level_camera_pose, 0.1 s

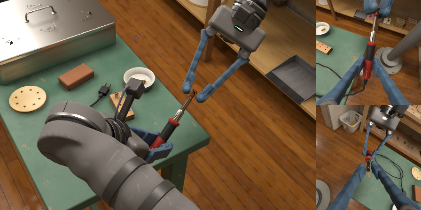R 92 545 545, -52 68 -52, -85 -39 34, 15. L 25 625 477, 51 71 49, 69 0 -72, 19. Camera 1627, 3 73 68, 100 -4 0
R523636386448568448415461534015 L506656369551571549569500428019

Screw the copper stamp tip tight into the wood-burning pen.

R523636386448567447429432483015 L506656369551571549569500428000
